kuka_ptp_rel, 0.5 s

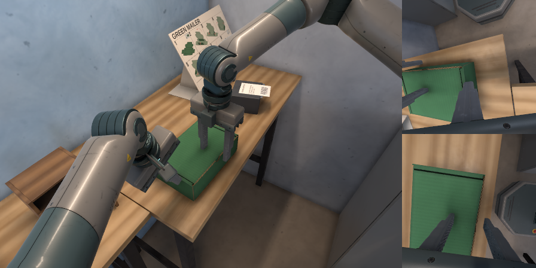R joints 114 24 -114 101 -72 73 -18, 596 -95 81, 2 0 -100, -100 4 -2, 66. L joints 92 31 -87 94 -77 74 60, 631 44 78, -2 -39 -92, 4 92 -39, 0. Torso joints 620. Base. Camera 353 309 574, 43 -60 -67, -83 -56 -3

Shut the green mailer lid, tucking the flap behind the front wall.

R: PTP_REL {A1 7.12, A2 10.58, A3 0.23, A4 8.40, A5 -3.58, A6 0.42, A7 -4.84}
R: GRIP(56.1)
L: PTP_REL {A1 0.03, A2 -0.05, A3 -0.02, A4 0.02, A5 -0.02, A6 0.01, A7 0.08}
